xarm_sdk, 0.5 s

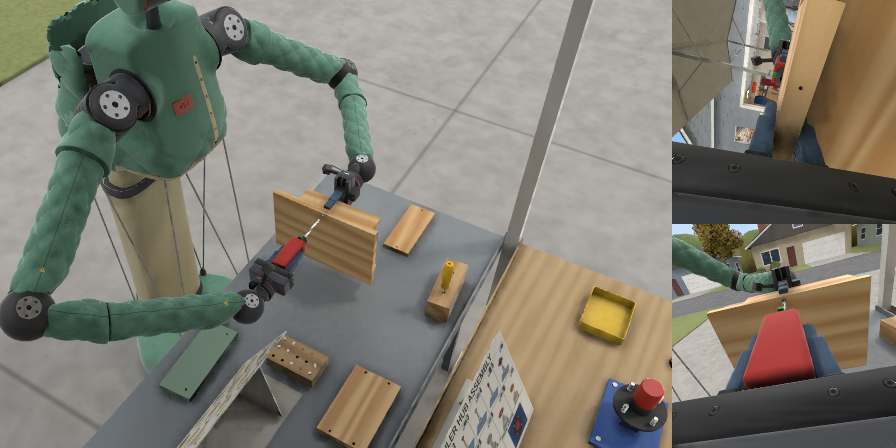R 578 -169 282, 0 100 1, 100 0 0, 42. L 579 34 280, 0 -100 0, 0 0 -100, 18. Base. Camera 1259 -1173 1612, -34 62 -71, 87 49 2
right.set_servo_cartesian([578.3, -169.3, 281.6, -20.4, -89.5, -69.4])
right.set_gripper_position(323)
left.set_servo_cartesian([578.9, 34.5, 280.1, -90.1, -0.1, -179.8])
left.set_gripper_position(136)
base.move(0.0, 0.0, 0.0)

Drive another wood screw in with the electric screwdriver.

right.set_servo_cartesian([577.4, -155.9, 282.8, -16.2, -89.4, -73.6])
right.set_gripper_position(247)
left.set_servo_cartesian([578.7, 34.3, 281.8, -89.6, 0.0, -179.8])
left.set_gripper_position(0)
base.move(0.0, -0.1, 0.0)
